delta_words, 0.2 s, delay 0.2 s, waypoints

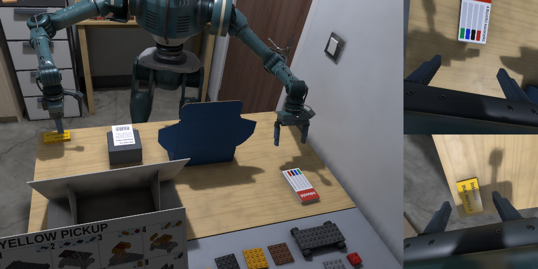R -441 843 957, 0 100 2, 31 2 -95, 78. L 445 813 935, 10 93 -37, -97 1 -24, 106. Base. Camera 926, 8 66 75, 99 -12 0

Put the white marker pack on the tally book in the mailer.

R left 24 down 28 near 2 ccw 2 L right 30 down 30 near 90 tipaway 4 ccw 3 tipleft 1 B500500500
